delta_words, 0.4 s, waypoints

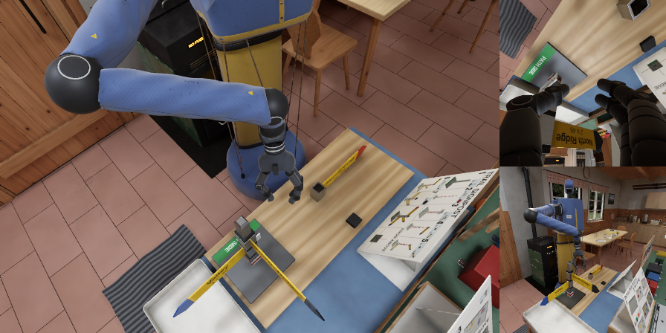R 15 917 450, 7 92 -39, 99 -11 -7, 47, tips 0 -35 177, 15 35 178, -15 34 178. Base. Camera 1922, -8 85 52, 100 10 0

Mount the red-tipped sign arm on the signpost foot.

R right 86 down 48 away 63 tipaway 6 cw 19 close 13t500507500i500493500m500494500 B500500500
